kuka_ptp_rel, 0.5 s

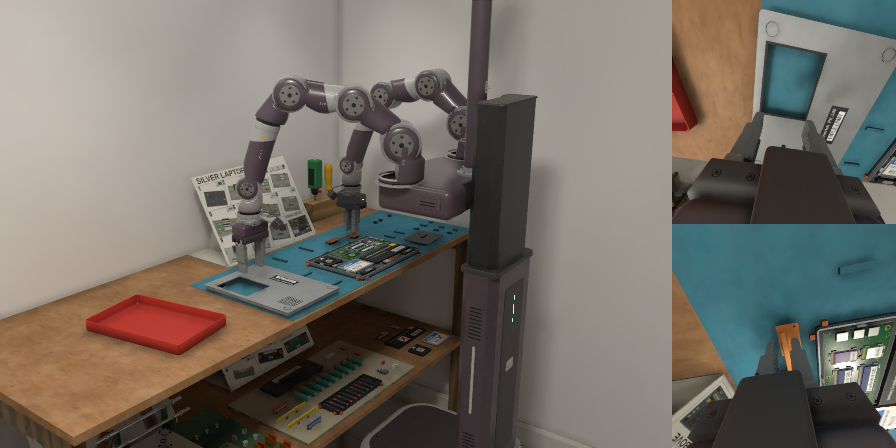R joints -6 48 44 66 0 22 96, 464 -148 37, -1 0 -100, -100 1 1, 21. L joints 36 50 19 92 -1 18 -37, 387 429 90, 1 1 -100, -1 -100 -1, 56. Torso joints 814. Base. Camera -928 1764 785, 58 -76 -30, -80 -61 0

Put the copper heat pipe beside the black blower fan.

R: PTP_REL {A1 0.00, A2 1.72, A3 -0.15, A4 -1.14, A5 0.01, A6 -0.43, A7 -0.01}
